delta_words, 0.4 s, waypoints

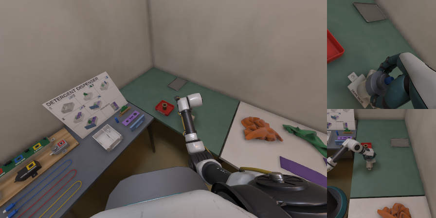R 184 619 518, 0 100 0, 27 0 96, 48, tips 14 14 124, 24 77 125, 7 78 125, -10 43 56, -22 42 50. Base. Camera 719, 0 77 64, 100 0 0

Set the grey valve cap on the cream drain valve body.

R left 1 down 2 cw 53 close 15t502523496i498489498m500489497r500499500l501499501 B500500500
